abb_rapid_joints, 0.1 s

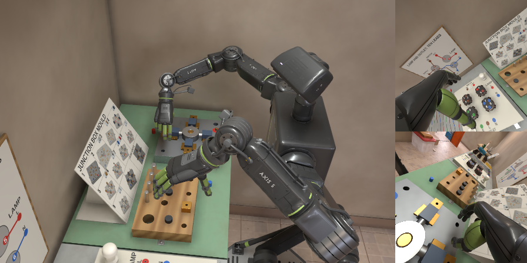R joints 96 52 -109 81 -47 64 102, 494 -242 115, 0 0 -100, -4 100 0, 48, tips 15 15 124, 23 78 126, 6 78 125, -10 40 66, -22 39 59. L joints 12 114 31 103 112 -89 24, 352 389 471, 0 0 -100, -100 0 0, 96, tips 15 12 123, 21 -106 124, 4 -106 125, -13 -107 122, -28 -104 102. Torso joints 422. Base. Camera 278 1019 1173, 6 -77 -63, -99 -10 3
T_ROB_R: MoveAbsJ [96.1,52.3,-108.8,80.9,-46.9,64.4,102.1], vmax, fine, tool0;
T_ROB_R: g_MoveTo 47.7;
T_ROB_R: Set_thumb [15.3,15.1,124.4];
T_ROB_R: Set_index [23.5,77.9,125.5];
T_ROB_R: Set_middle [6.4,77.8,125.4];
T_ROB_R: Set_ring [-9.7,40.5,66.3];
T_ROB_R: Set_little [-21.6,39.3,59.2];
T_ROB_L: MoveAbsJ [12.4,114.1,30.6,102.5,112.2,-89.0,23.7], vmax, fine, tool0;
T_ROB_L: g_MoveTo 96.0;
T_ROB_L: Set_thumb [15.0,12.0,123.1];
T_ROB_L: Set_index [21.1,-105.6,124.2];
T_ROB_L: Set_middle [4.0,-106.2,125.3];
T_ROB_L: Set_ring [-12.6,-106.9,121.5];
T_ROB_L: Set_little [-28.2,-104.4,102.2];
Set_torso [421.6];
Set_base [0.0,0.0,0.0];

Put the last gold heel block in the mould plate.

T_ROB_R: MoveAbsJ [99.2,49.8,-112.2,91.3,-49.0,55.3,112.4], vmax, fine, tool0;
T_ROB_R: g_MoveTo 47.9;
T_ROB_R: Set_thumb [15.3,14.9,124.4];
T_ROB_R: Set_index [23.4,78.1,125.6];
T_ROB_R: Set_middle [6.4,78.1,125.4];
T_ROB_R: Set_ring [-9.7,40.5,65.6];
T_ROB_R: Set_little [-21.5,39.4,58.9];
T_ROB_L: MoveAbsJ [12.3,114.2,30.6,102.4,112.2,-88.9,23.6], vmax, fine, tool0;
Set_base [0.0,0.1,0.0];
